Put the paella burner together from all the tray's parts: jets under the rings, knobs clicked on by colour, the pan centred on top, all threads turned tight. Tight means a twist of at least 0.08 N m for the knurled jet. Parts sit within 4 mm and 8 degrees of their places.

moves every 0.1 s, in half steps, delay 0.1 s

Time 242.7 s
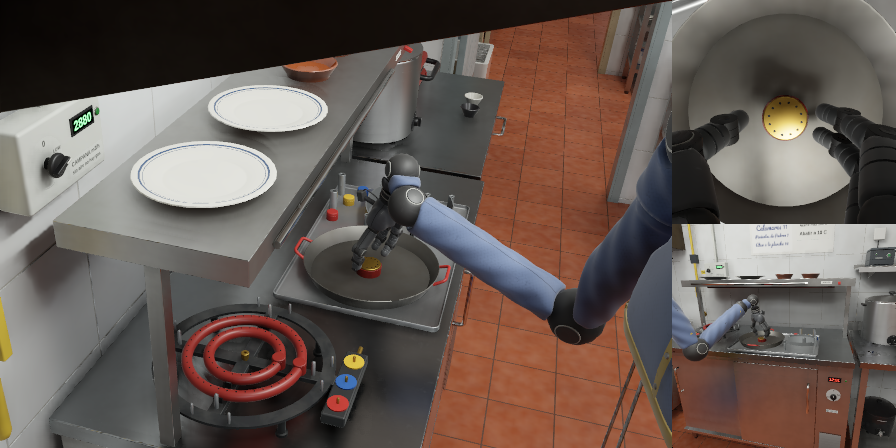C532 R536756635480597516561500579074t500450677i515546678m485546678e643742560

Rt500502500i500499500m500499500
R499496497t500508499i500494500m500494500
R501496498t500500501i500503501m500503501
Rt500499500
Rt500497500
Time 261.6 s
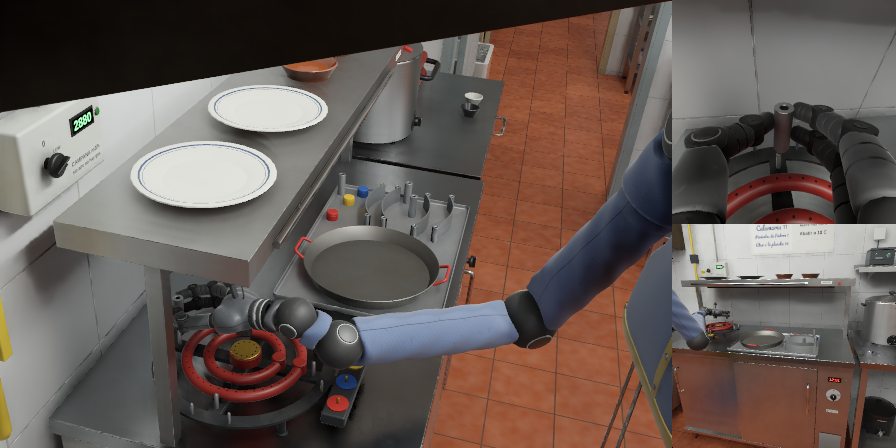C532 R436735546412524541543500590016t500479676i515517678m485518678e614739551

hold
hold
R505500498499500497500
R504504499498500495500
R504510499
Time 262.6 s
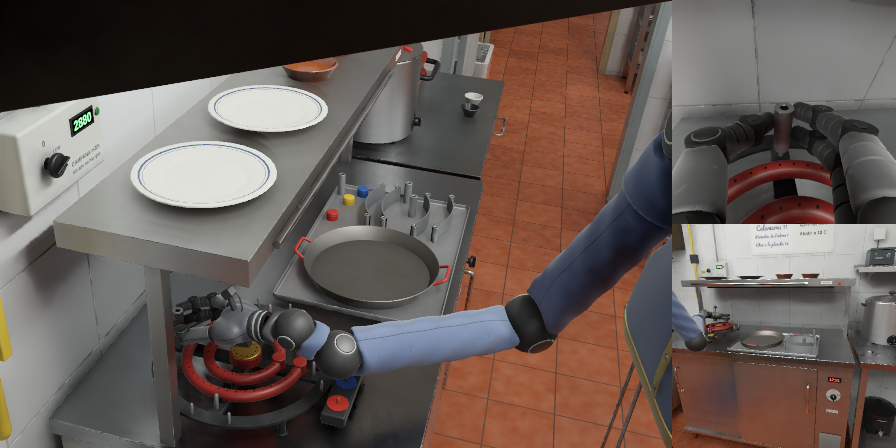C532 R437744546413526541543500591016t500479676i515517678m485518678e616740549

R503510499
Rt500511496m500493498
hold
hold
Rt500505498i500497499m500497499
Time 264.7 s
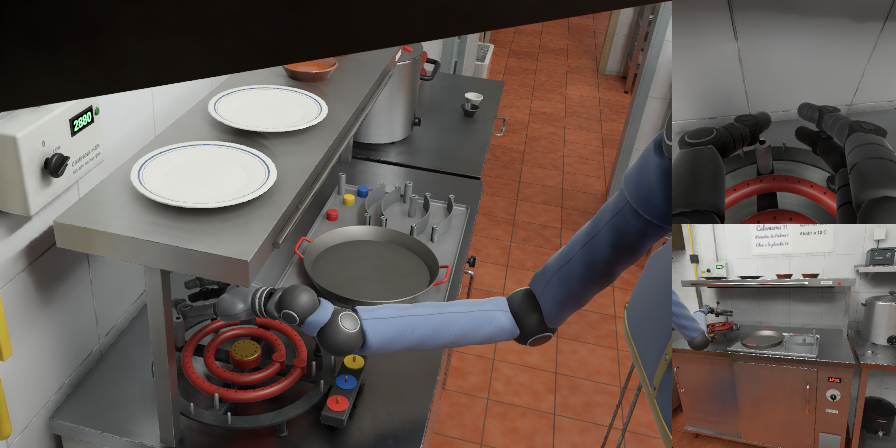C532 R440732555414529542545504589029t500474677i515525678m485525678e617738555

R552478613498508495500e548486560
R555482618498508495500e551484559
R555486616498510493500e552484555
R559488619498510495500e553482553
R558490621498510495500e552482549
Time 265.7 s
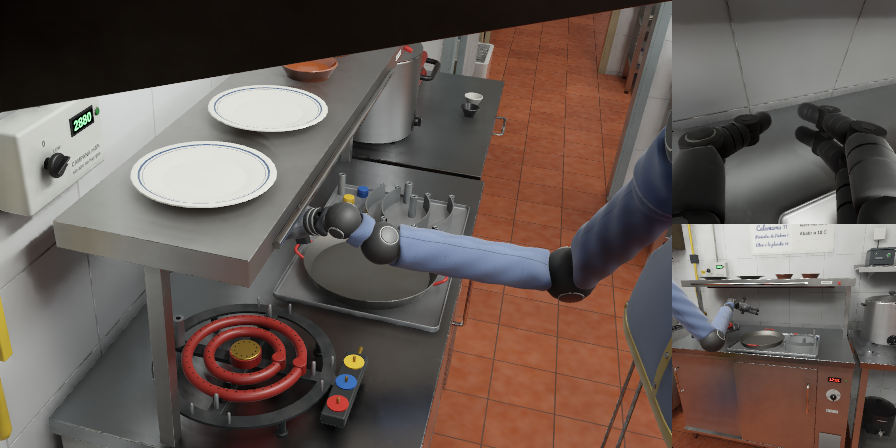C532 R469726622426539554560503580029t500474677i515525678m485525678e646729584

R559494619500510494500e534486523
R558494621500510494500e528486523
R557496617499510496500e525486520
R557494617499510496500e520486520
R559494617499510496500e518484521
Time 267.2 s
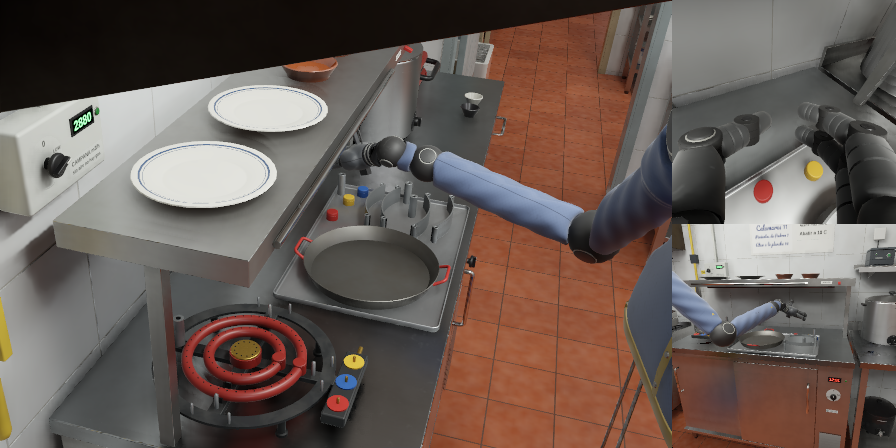C532 R513733718446546570578497563029t500474677i515525678m485525678e659715602

R536560588499510504500e471486515
R521564570499508504500
R508548543499506504500
R503522516
hold
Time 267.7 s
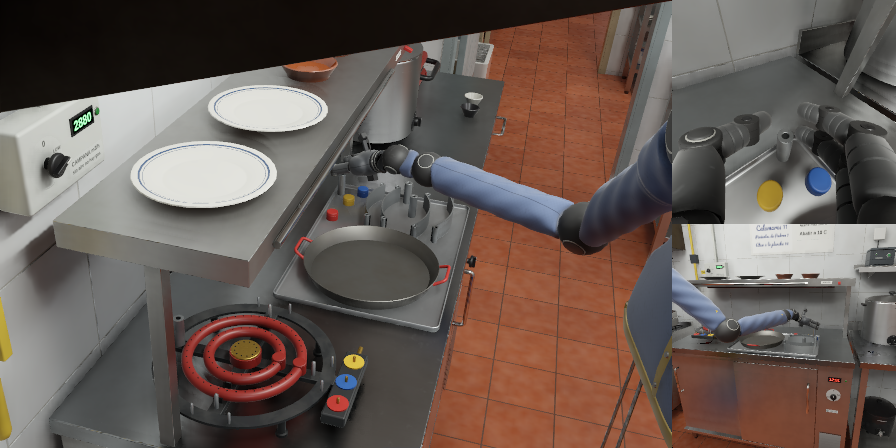C532 R519748738449545573582500558029t500474677i515525678m485525678e653714604

hold
hold
R501498496
hold
R501500498
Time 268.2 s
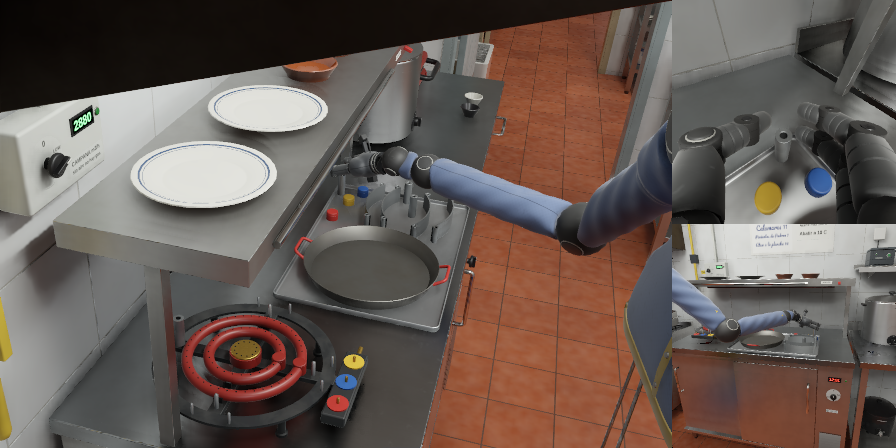C532 R519748737449545573582500557029t500474677i515525678m485525678e653714603

hold
R501496496
hold
hold
R508512490
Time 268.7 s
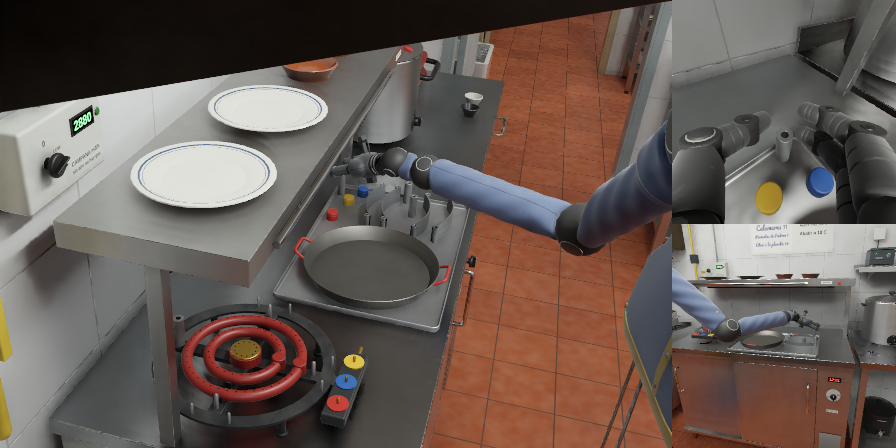C532 R519748737449545573582500557029t500474677i515525678m485525678e653714603

R512530485
R510540489
R504534495e488500498
R501518496
R503502499
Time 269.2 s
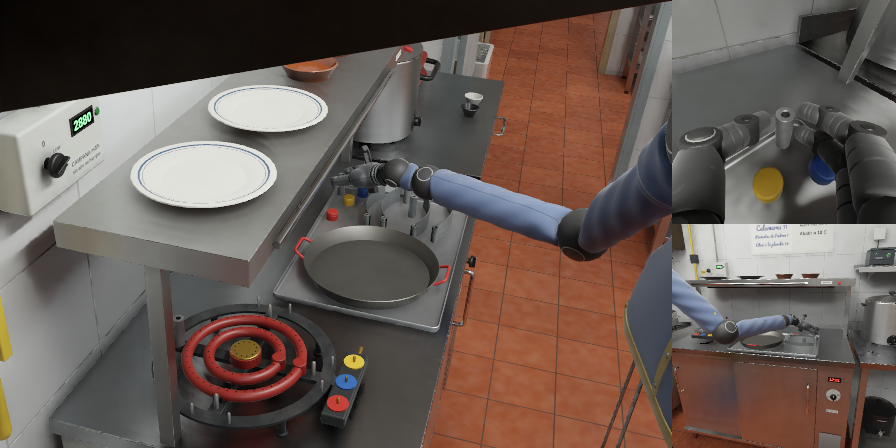C532 R520757736449545573582500557029t500474677i515525678m485525678e653716601

hold
hold
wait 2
R503494499
R503492499
hold
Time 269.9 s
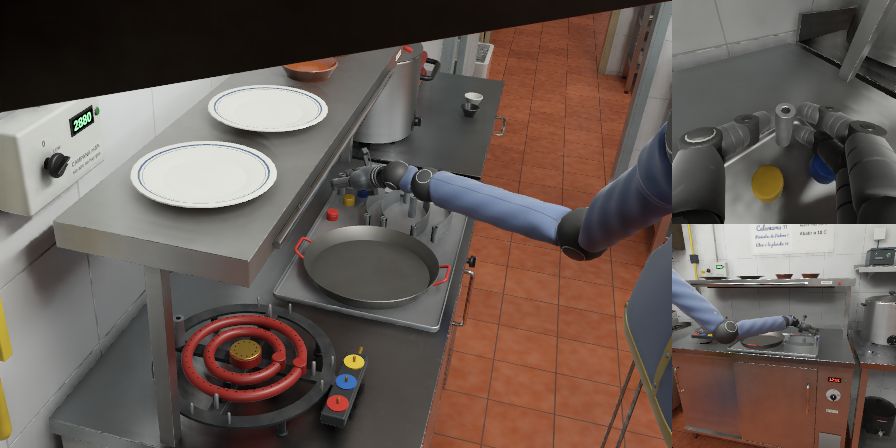C532 R520757736449545573582500557029t500474677i515525678m485525678e653716601

hold
hold
Rt500505500i500495500m500495500
hold
Rt500505500m500495500
Rt500505500i500495500m500495500
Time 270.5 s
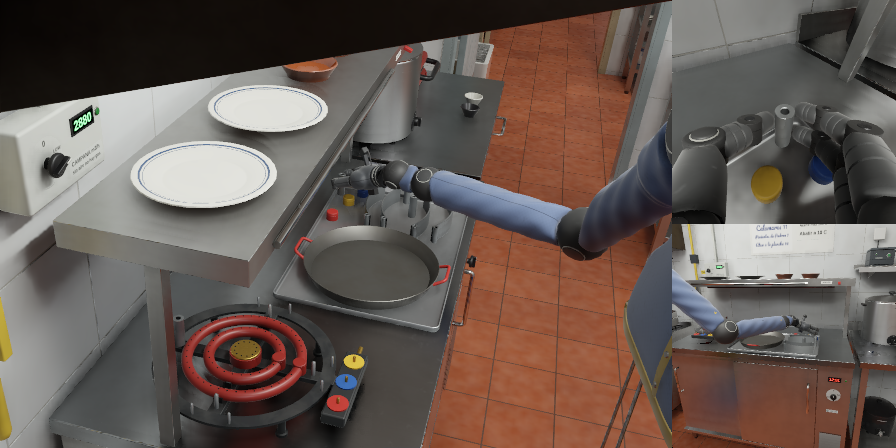C532 R520757736449545573582500557019t500478677i515520678m485520678e653716601

Rt500505500i500495500m500495500
Rt500500499i500499500m500495500
Rt500504498i500498499m500498499
Rt500508497i500495498m500495498
Rt500512496i500493497m500494497
Rt500510496
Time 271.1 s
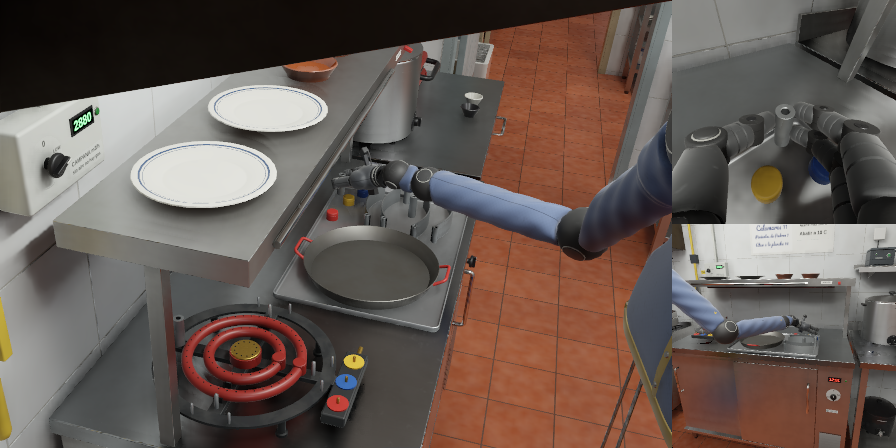C532 R520757736449545573582500557016t500480676i515519678m485518678e653716601

R498482482500498500500t500510496i500492497m500493497
R489462455500496500500
R481444429500492500500m500492497e523508489
R476436408500490500500e528510487
R474436397500490500500e525514484
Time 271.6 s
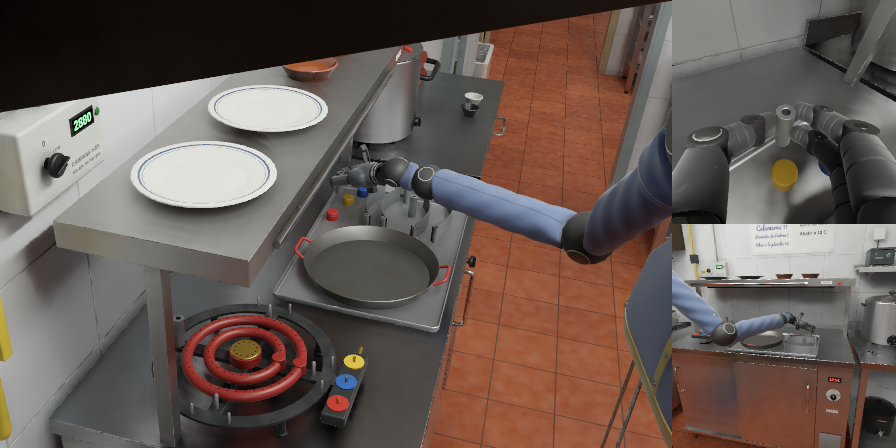C532 R517749725446546571580500560015t500481676i515518678m485518678e659718599

R471440387501490498500e522516480
R469442382499490497500e518516479
R470444378498488499500e515516478
R471450376497488501500e511518476
R471458376498488499500e509518476
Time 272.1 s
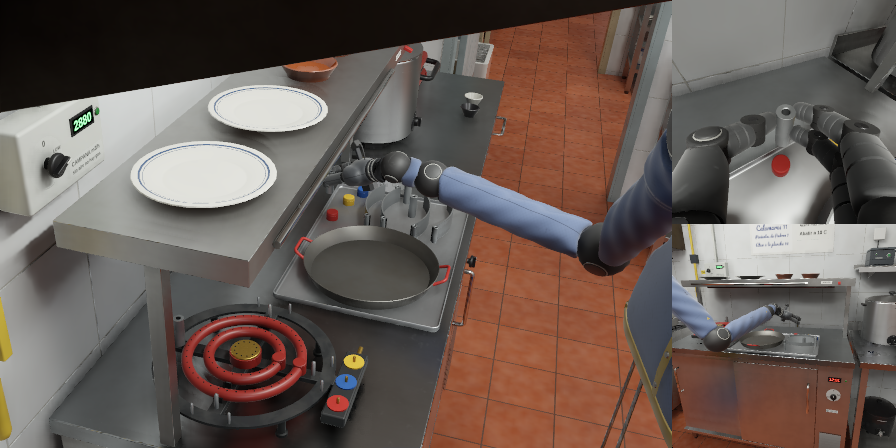C532 R510735695441547565574499567015t500481676i515518678m485518678e666723593

R471466376498488499500e503520475
R471474376497488501500e501520473
R471482376497488501500e501520473
R471486376500488500500e501516475
R469494374500488500500e498518476
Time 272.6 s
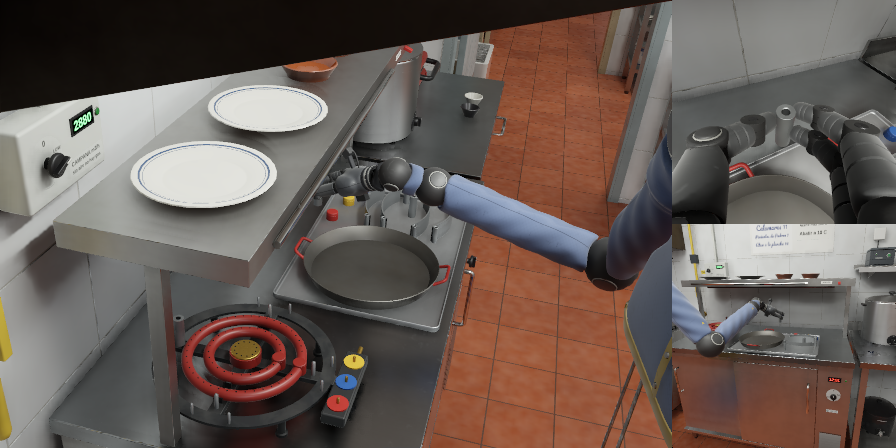C532 R502728663434548558567500575015t500481676i515518678m485518678e667727586

R471496375500488500500e498516476
R471496376499488502500e496516477
R471496376499488502500e493514478
R471498376499488502500e490514479
R471498376499488502500e488512481
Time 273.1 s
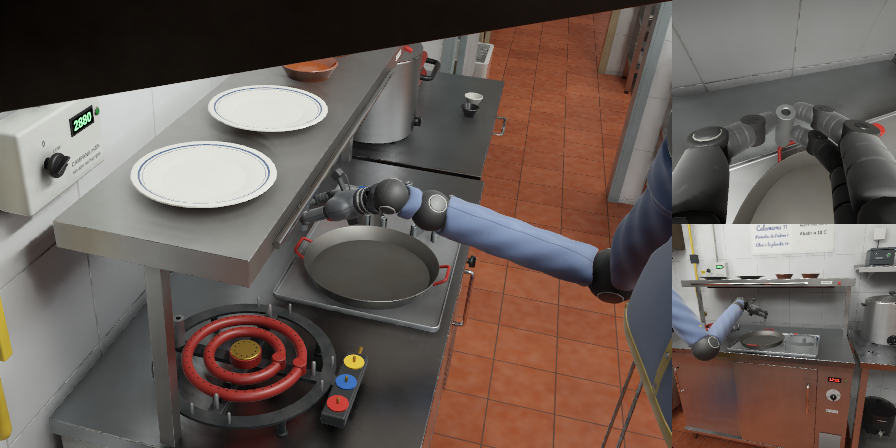C532 R494728630429548551559501581015t500481676i515518678m485518678e667731581

R471500376499488502500e485512482
R471498376501488503500e483512483
R473500377501488503500e478512484
R474500380499488502500e475514480
R474504384499488502500e474514478
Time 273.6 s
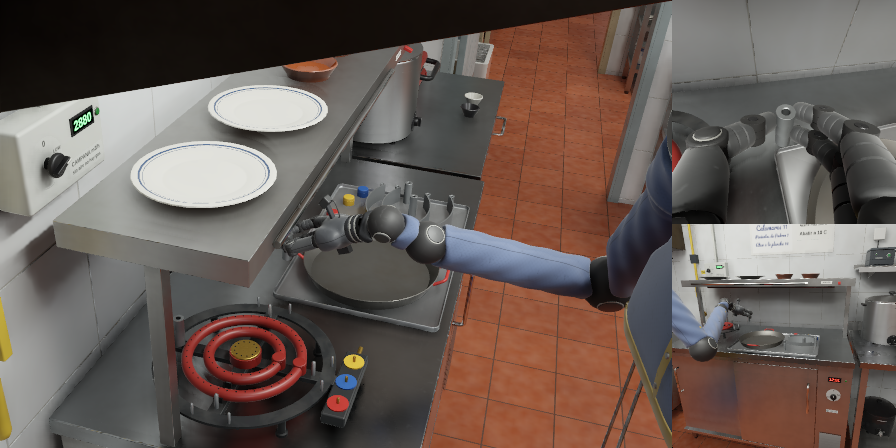C532 R486729598423547544550501587015t500481676i515518678m485518678e662734577

R476506391501490503500e472514477
R478512403502492501500e475514476
R484522415502492501500e481512476
R489520443502494501500
R498510470502496501500
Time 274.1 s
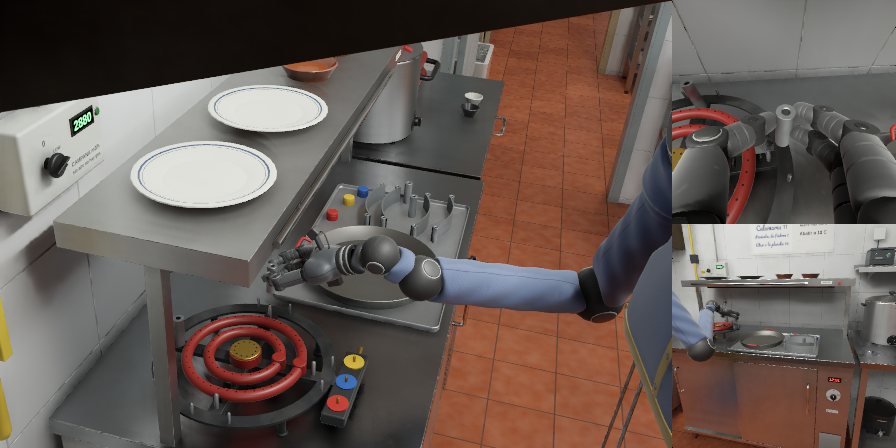C532 R481734573420546538543501590015t500481676i515518678m485518678e656737571

hold
hold
hold
hold
hold
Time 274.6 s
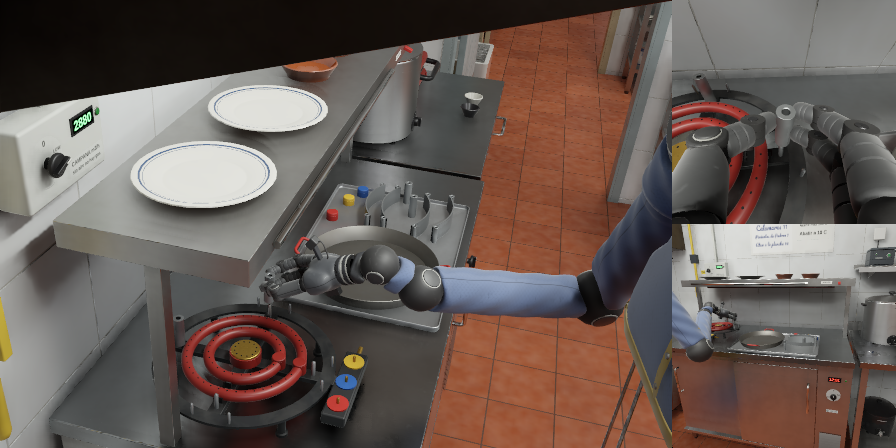C532 R480735571419545537542500591015t500481676i515518678m485518678e656737571

R501498496
hold
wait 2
R503500497499500496500
R504504495498500493500
R502508494500500494500
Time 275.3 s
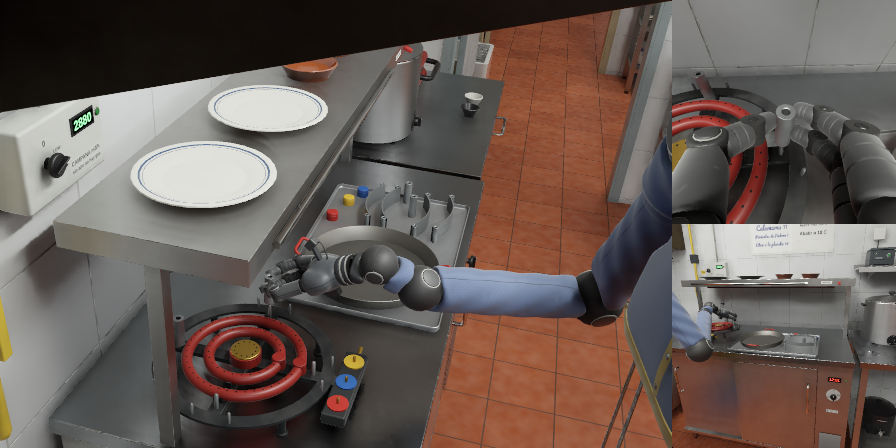C532 R481736571420548537542500591015t500481676i515518678m485518678e655737570

R501516496
R503528497
R503538497e513502494
R503532497e511502498
R503522497e507502498
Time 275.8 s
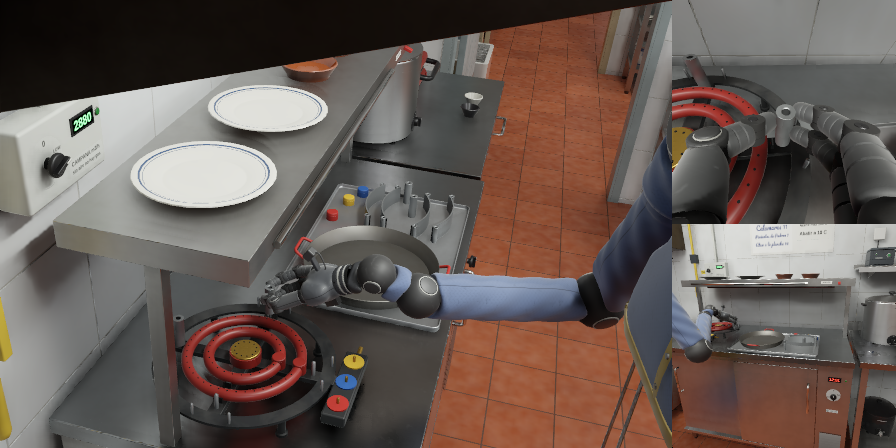C532 R481744571421549537542499591015t500481676i515518678m485518678e657738569

R501510496
hold
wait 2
Rt500505499i500496499m500496499
Rt500499500i500499500m500499500
Rt500499500i500502500m500502500
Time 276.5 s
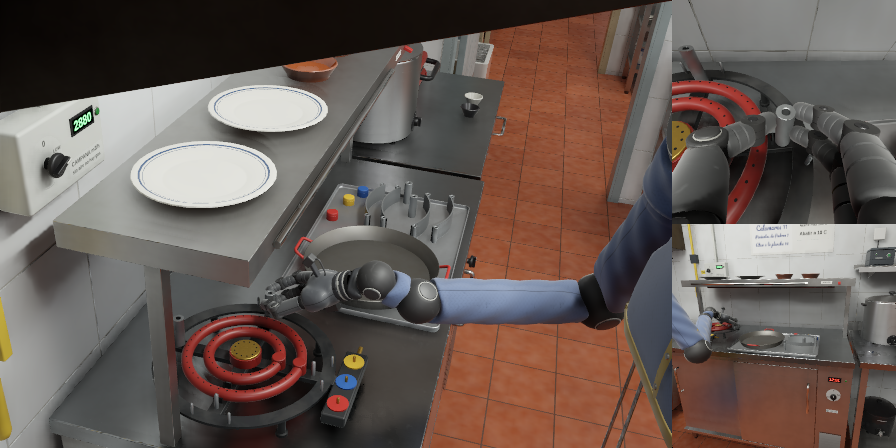C532 R481746570421549537542499591015t500480677i515519678m485518678e657738569

Rt500498500i500503500m500503500
Rt500497500i500504500m500504500
Rt500495500i500505500m500505500
hold
Rm500503500
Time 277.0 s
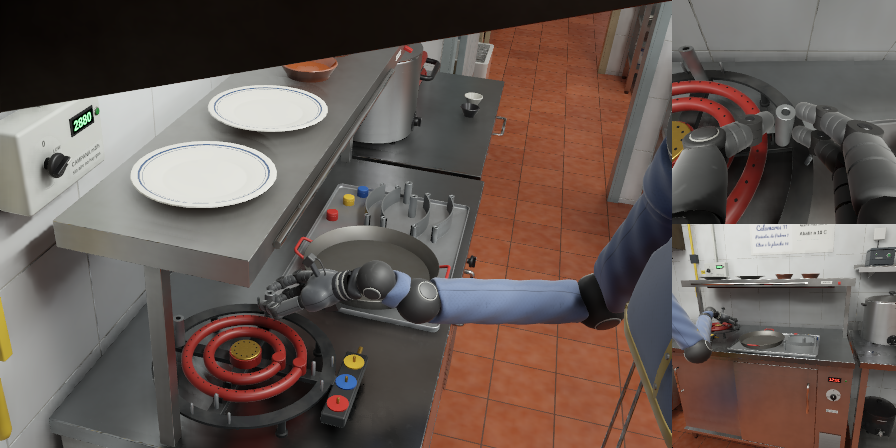C532 R481745570421549537542499591023t500476677i515523678m485522678e657738569

Rm500502500
hold
R503490499
R501476498
R501464498
R501454496e490494509
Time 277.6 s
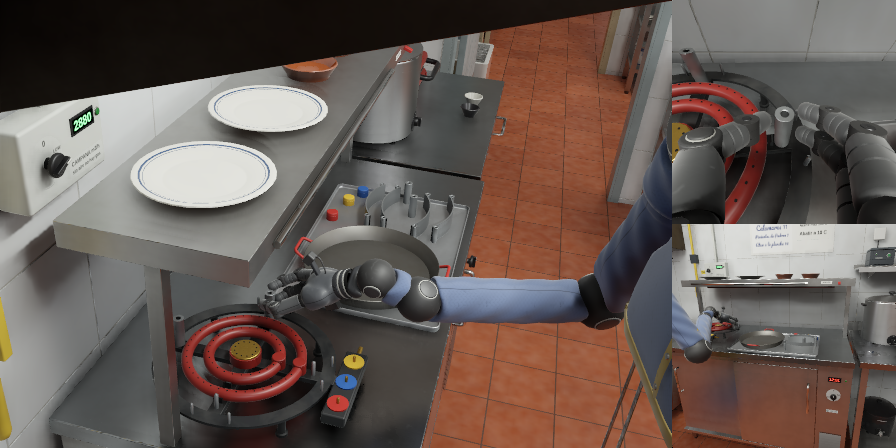C532 R480743571421549537542499591029t500474677i515525678m485525678e656738569

R503462497e492494510
R501478496e496498505
hold
hold
hold
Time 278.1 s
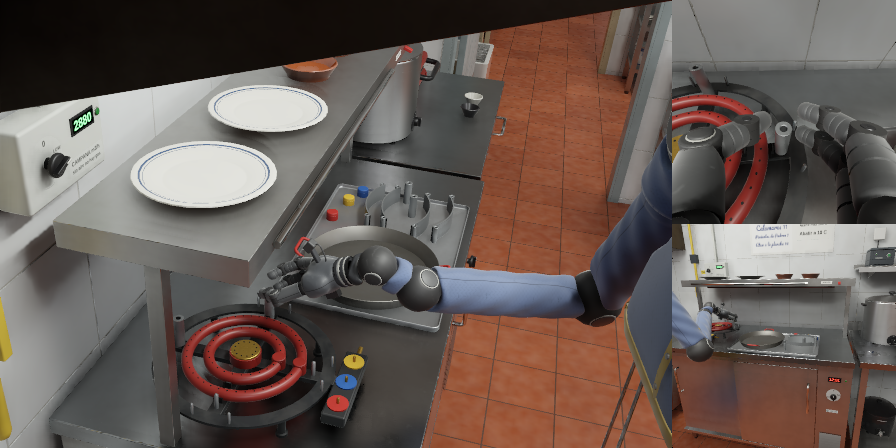C532 R481737571421549537542499591029t500474677i515525678m485525678e655737570

R524480517494506498500t500505500i500495500m500495500
R545466540488512493500e523500500
R563466559486518491500t500505500i500495500m500495500
R572478571486520491500i500499500m500499500
R579486580487522489500t500505498i500497499m500496499e536526443
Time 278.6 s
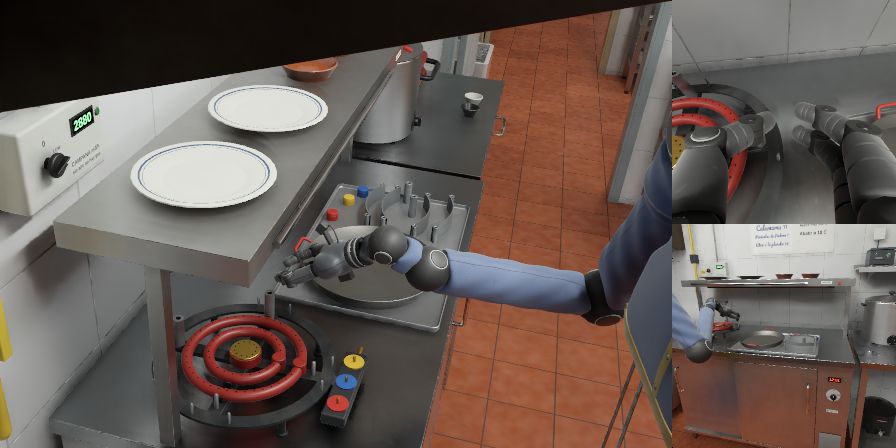C532 R492732583428557541552505585019t500479677i515520678m485520678e661738569

R584490586485524488500t500502500i500499500m500499500e525534420
R584492590485524488500t500505498i500496499m500496499e507540400
R586494591487526489500t500499501i500499501m500500501e486540388
R589496594487526489500e466534394
R589496594487526489500t500497501m500501500e459522421
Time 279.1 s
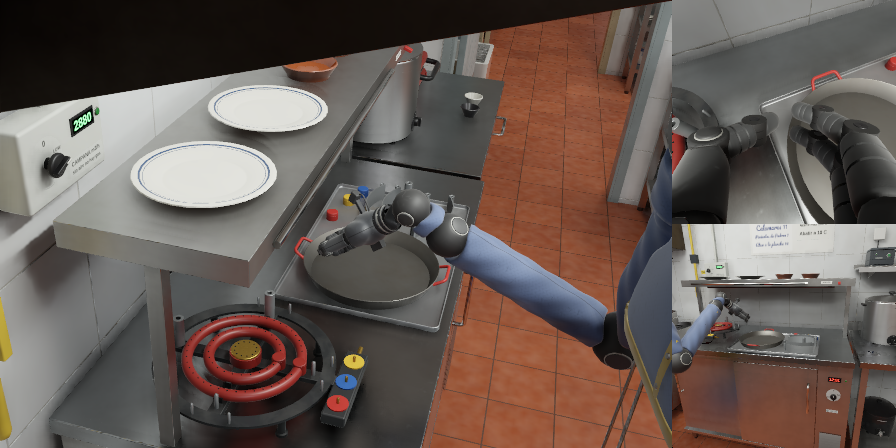C532 R515731607443569545569509572014t500482676i515518678m485518678e661749539

R591496599489528490500e461510460
R590496599489528490500e463506480
R590496599489528490500e479498518
R588494598491528490500e491492542
R588494596491528490500e504488559
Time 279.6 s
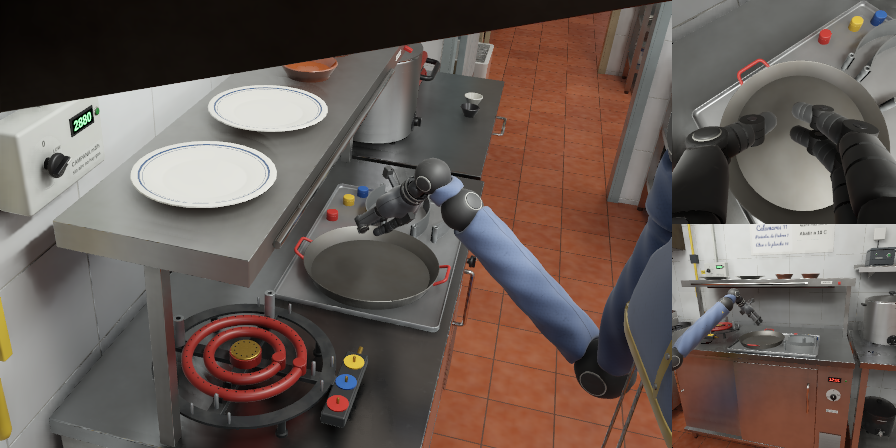C532 R539732634461578548585510553016t500480677i515518679m485518678e650751531

R590496599493528491500e513486571
R591498599493528491500e517484575
R590500599493528491500e524480579
R588502596495526490500e531478579
R588506596495526490500e537476580
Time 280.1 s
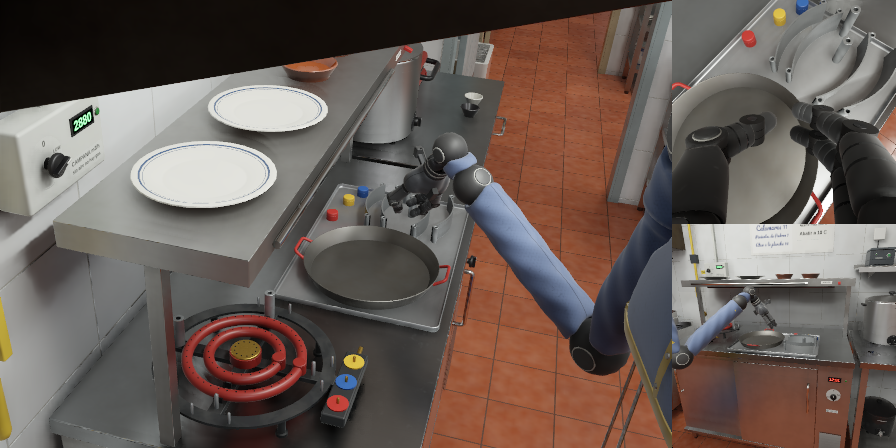C532 R563733661479584549595506530016t500480677i515518679m485518678e653747547

R588512596496528492500e538474576
R588520596496530494500e537474567
R586532591496528494500e539474561
R583538588498528495500e537474556
R577542586499526496500e535476551
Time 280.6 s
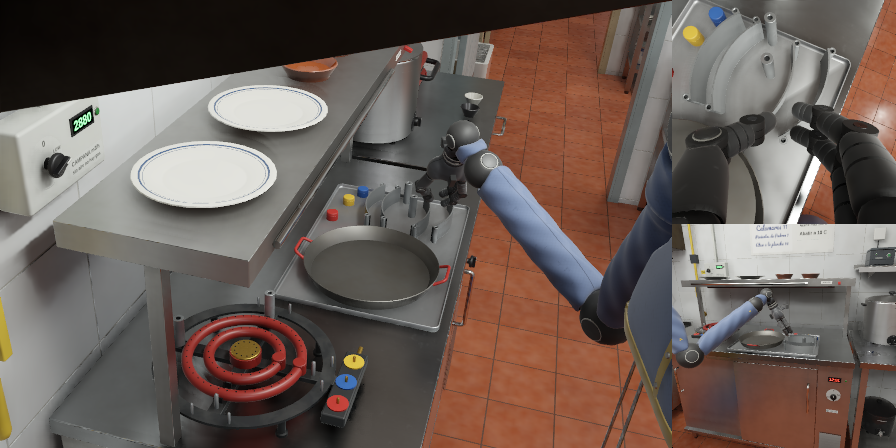C532 R583739684495587548600502508016t500480677i515518679m485518678e660742560

R570546583499526496500e529476549
R554550575501524498500
R534548559503520499500
R516532531
R505510508502504501500
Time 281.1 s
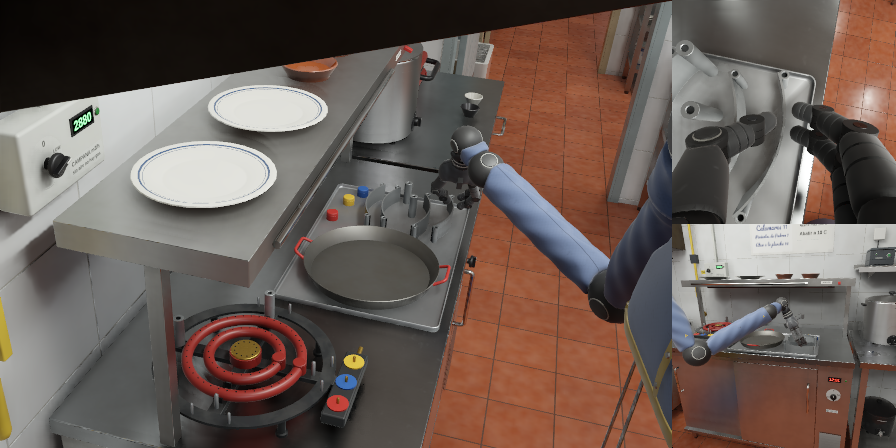C532 R598753705507588548599499486016t500480677i515518679m485518678e668736573

hold
hold
R499516496
R498534495
R498542493
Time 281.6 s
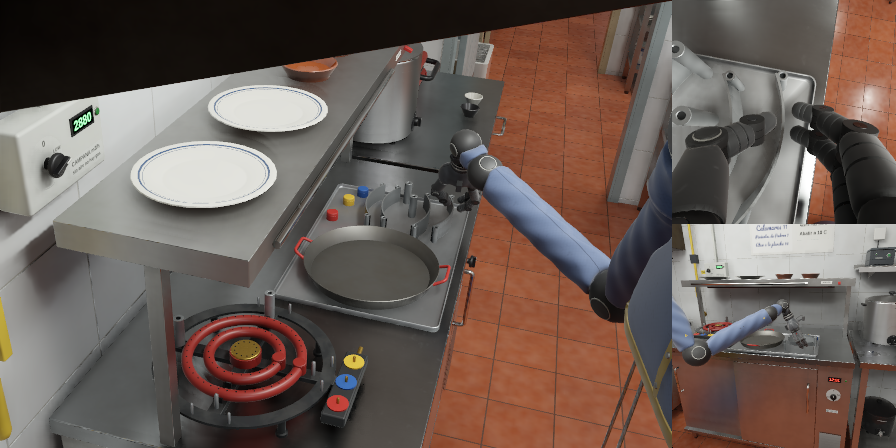C532 R597757704507588548599500486016t500480677i515518679m485518678e668736571

R499532496
R501518496
hold
hold
hold
hold
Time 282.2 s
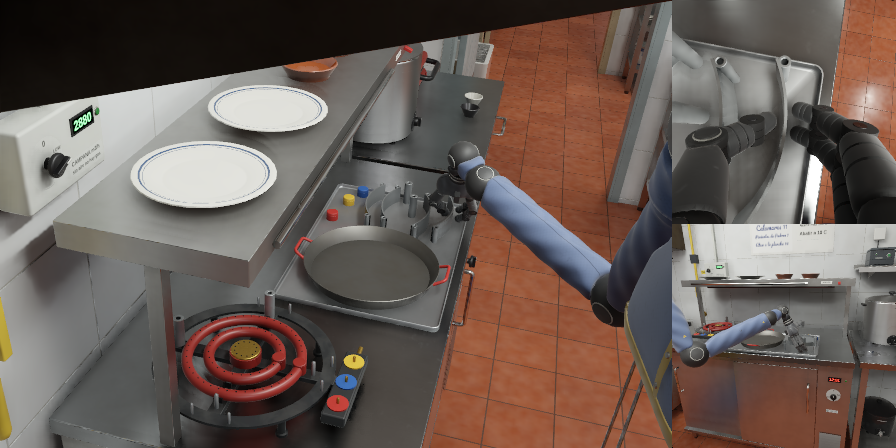C532 R597762704507587548599500486016t500480677i515518679m485518678e668737570

Rt500504500i500495499m500497500
Rt500505500i500494499m500496500
Rt500505500
Rt500505500i500495500m500496500
Rt500505500i500496500m500496500
Rt500505500i500496500m500496500
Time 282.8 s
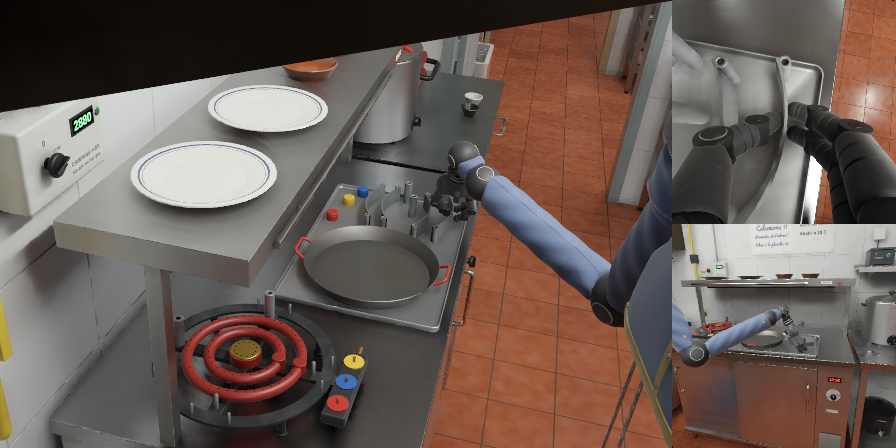C532 R597762704507587548599500486003t500487677i515511678m485513678e668737570

Rt500505500i500495500m500496500
Rt500499500i500500501m500496500
Rt500499500m500496501
Rt500507497i500495498m500497499
Rt500519492i500487494m500490495
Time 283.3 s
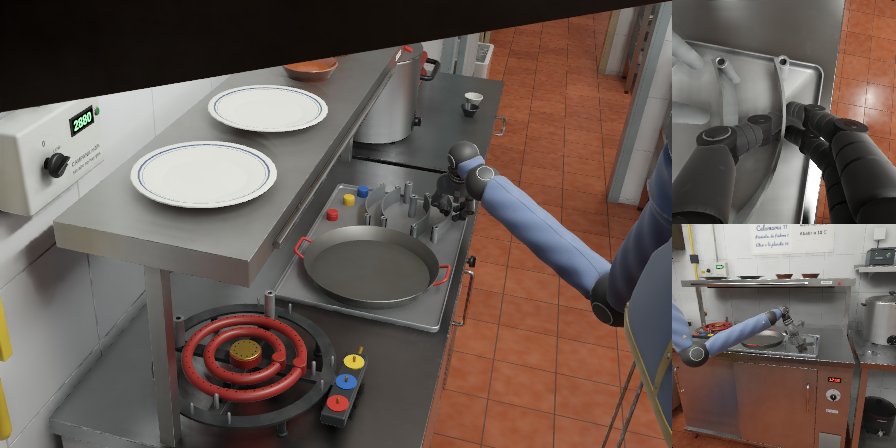C532 R597762704507587548599500486000t500488677i515510679m485509679e668737570

Rt500527485i500480489m500483490
R500492494t500527484i500478488m500481489
R495464473500494500500t500527485i500478489m500480490
R485434448498490499500t500526485
R469412429498488499500m500479490
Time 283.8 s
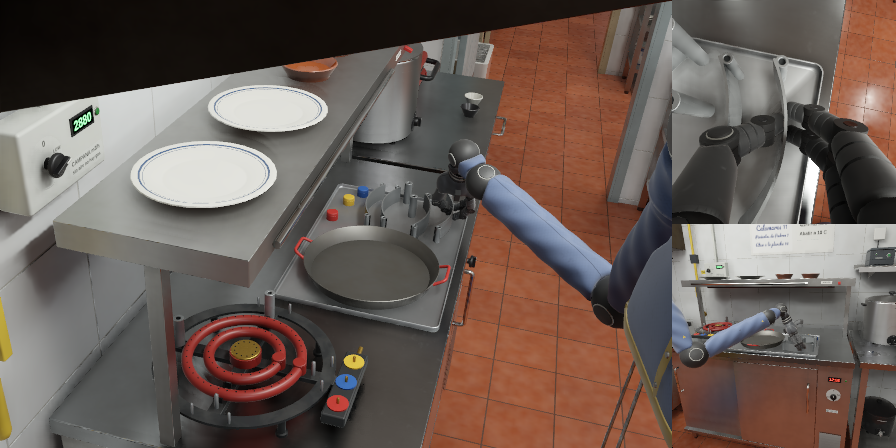C532 R595756699505588548599500490000t500492676i515508678m485509677e669738568

R455406420496486499500
R446408414496484499500e470506493
R439414412496484499500e464506493
R436430408496484499500e462506494
R432440407496482501500e462506493
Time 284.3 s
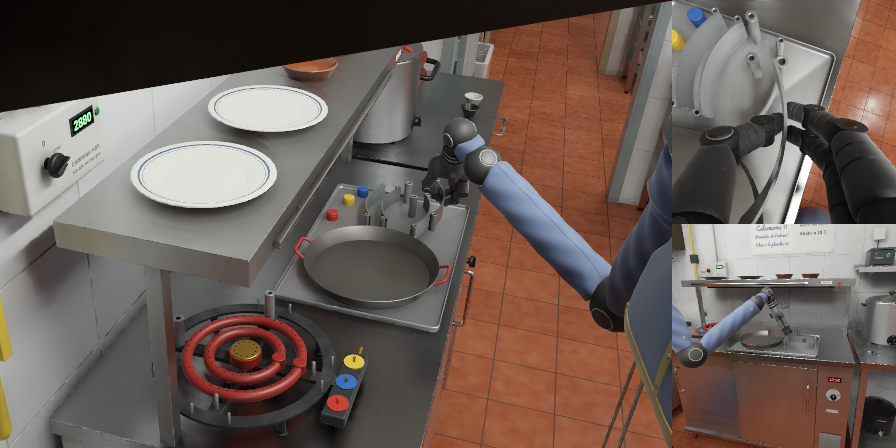C532 R581734676500588547600498504000t500492676i515508678m485509677e666739567

R433458405496482501500e463510484
R433470403496484501500
R433482403497484501500
R429490402497484501500
R429496402497484501500
